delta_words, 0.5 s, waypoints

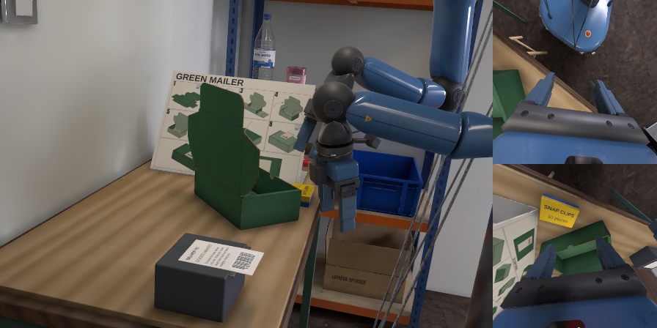R 166 287 1116, -34 93 -14, 31 -3 -95, 76. L 200 348 872, 17 98 11, 29 5 -96, 75. Base. Camera 437, 2 28 96, 100 -7 0

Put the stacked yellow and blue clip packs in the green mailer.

R right 117 down 5 away 93 tipaway 14 cw 5 tipright 14 L right 12 up 8 away 136 tipnear 5 ccw 21 tipleft 4 close 1 B500500500
